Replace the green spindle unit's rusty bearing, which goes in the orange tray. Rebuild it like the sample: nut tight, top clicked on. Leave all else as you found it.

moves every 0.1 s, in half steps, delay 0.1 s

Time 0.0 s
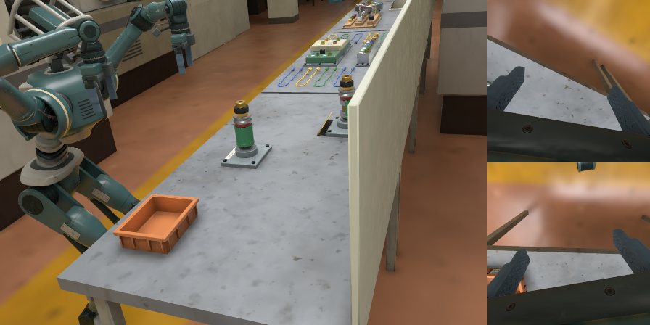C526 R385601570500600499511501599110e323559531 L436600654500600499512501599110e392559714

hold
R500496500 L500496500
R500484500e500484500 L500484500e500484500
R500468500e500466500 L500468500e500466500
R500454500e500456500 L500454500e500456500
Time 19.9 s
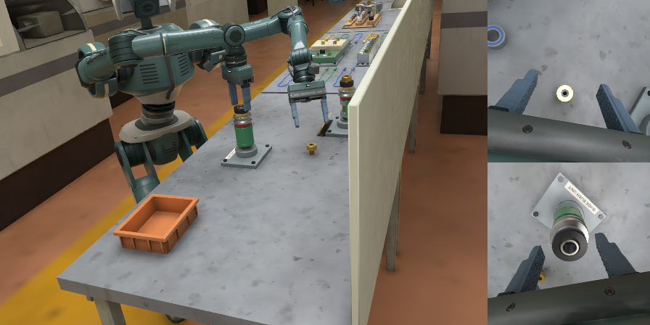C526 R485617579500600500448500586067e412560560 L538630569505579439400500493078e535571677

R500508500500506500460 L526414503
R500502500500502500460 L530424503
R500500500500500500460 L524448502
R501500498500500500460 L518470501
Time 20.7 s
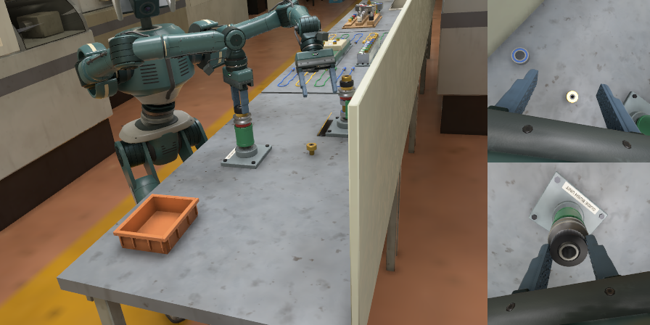C526 R485618579499600500452500588045e412562560 L545610570504579439400500493078e534566679

R501500498500454500500
R501500498500410500500
R501500498501388498500
R501500498501384498500
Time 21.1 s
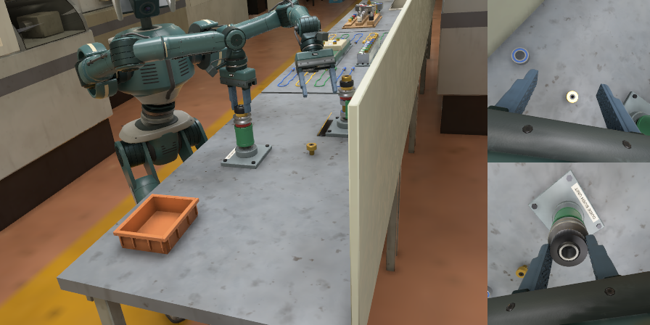C526 R485618579499600500420500560045e413563560 L545610570504579439400500493078e534566679

R501500498501386498500
R501500498501386498500
R501500498501388498500
R501500498501388498500
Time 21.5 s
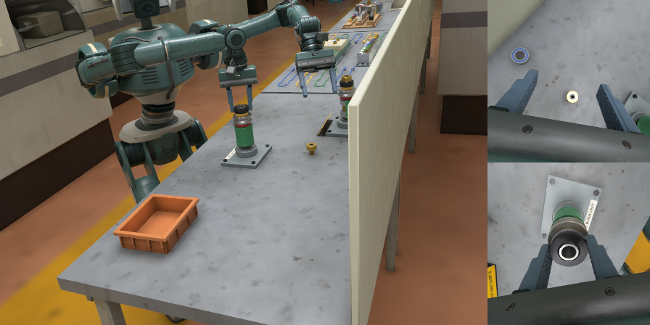C526 R485618579499600499402499481045e413566559 L545610570504579439400500493078e534566679

R499498497503388499500
R499498497503388499500
R499498497501386498500
R499498497501388498500
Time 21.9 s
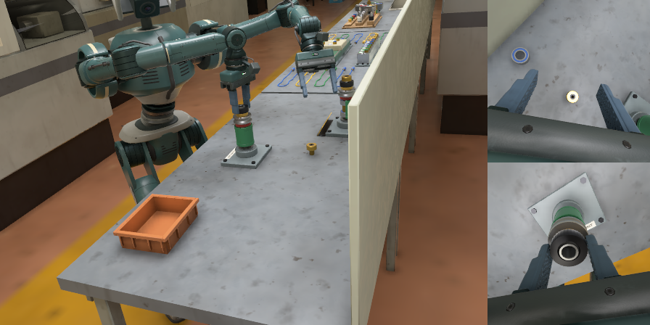C526 R485618579499600499448499415045e413568558 L545610570504579439400500493078e534566679

R499498497503388499500
R499498497503388499500
R499498497503386499500
R499496497504388500500
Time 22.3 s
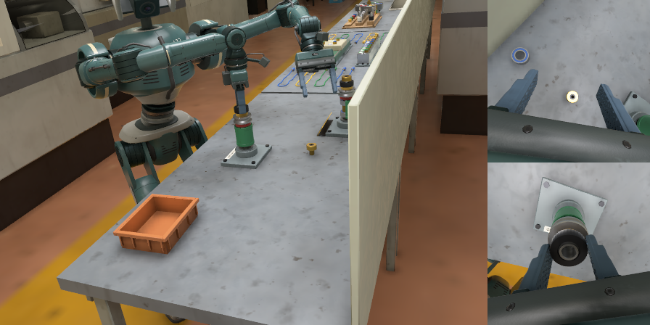C526 R485618579500600498527499404045e414570558 L545610570504579439400500493078e534566679

R499496497504388500500
R499496497504388500500
R499496497503388499500
R499496497502388501500
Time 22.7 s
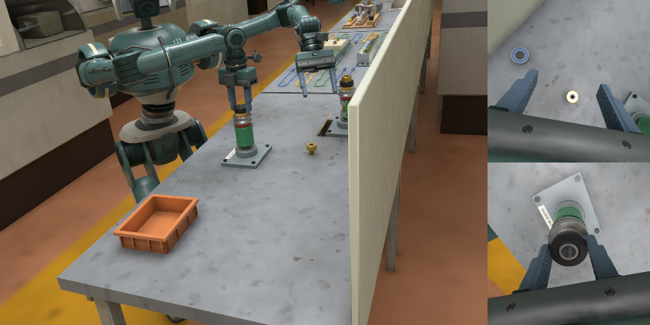C526 R485618579500600499589499455045e413572558 L545610570504579439400500493078e534566679

R499496497502388501500
R499496497502388501500
R499494497502388501500
R499494497502386501500
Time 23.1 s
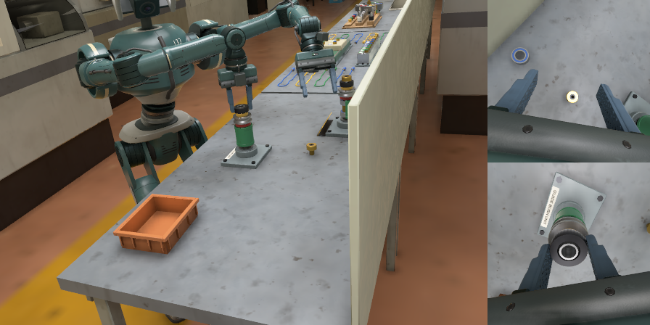C526 R485618579500600500594500535045e414573557 L545610570504579439400500493078e534566679

R499494497502386501500
R499494497501388498500
R499494497501390498500
R499494497503394499500
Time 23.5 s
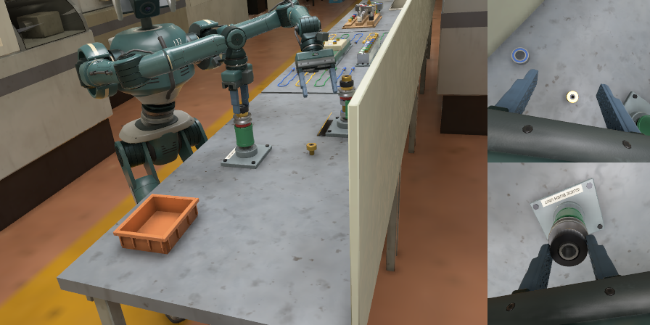C526 R485618579499600499537501593045e414574558 L545610570504579439400500493078e534566679

R499494497503434499500
R499494497503476499500
hold
hold
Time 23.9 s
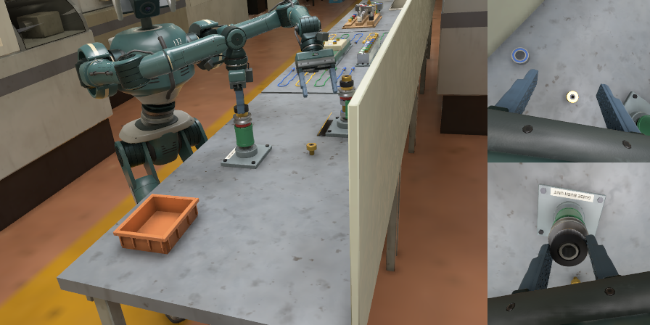C526 R485618579499600499498501600045e414575558 L545610570504579439400500493078e534566679

R499496497501502498510
R499498497501510498509
R500500500502546501500
R501500503502586501500
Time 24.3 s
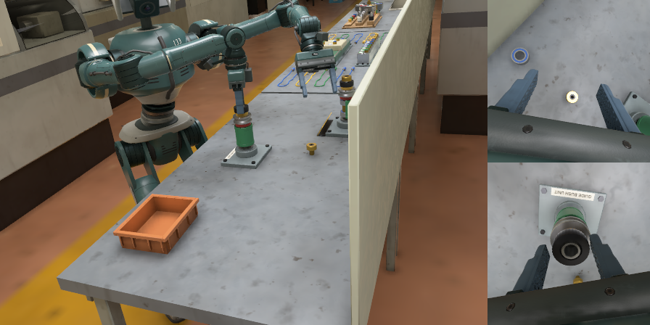C526 R485617579500600499505501600054e414575557 L545610570504579439400500493078e534566679

R501500503500606500500
R500500500499610502500
R498500499499610502500
R500500500499612502500
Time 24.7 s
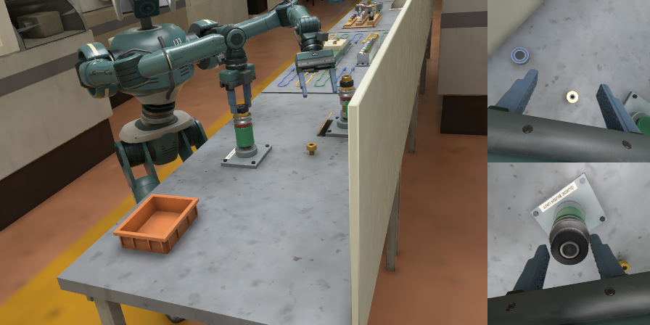C526 R485617579499600500573501569054e414574558 L545610570504579439400500493078e534566679

R500500500498610499500
R500500500498610499500
R500500500499612502500
R500500500499610502500
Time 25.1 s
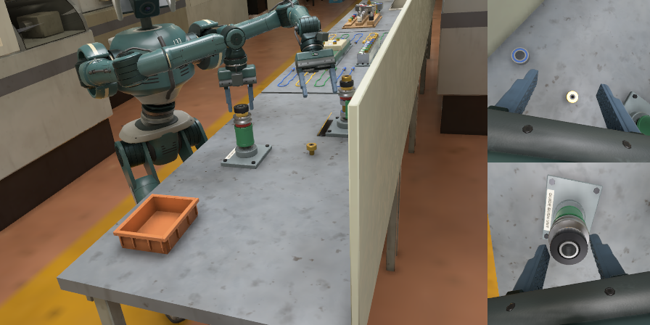C526 R485617579500600500600500494054e413573557 L545610570504579439400500493078e534566679

R500500500499610502500
R500500500498610499500
R500500500498612499500
R500500500500612500500
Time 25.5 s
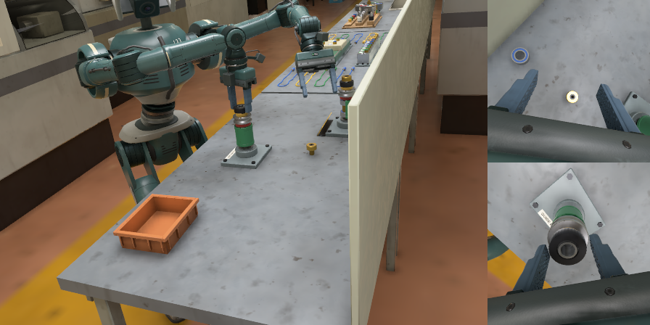C526 R485618579500600499565500424054e413572558 L545610570504579439400500493078e534566679

R500500500499610502500
R500500500499610502500
R502500501498610499500
R500500500498612499500
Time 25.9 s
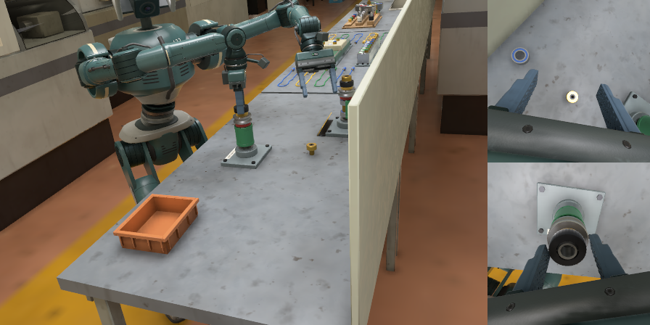C526 R485618579500600500489500401054e413570558 L545610570504579439400500493078e534566679

R500500500499610502500e498482503
R500500500499612502500
R500498500500610500500
R500500500500610500500
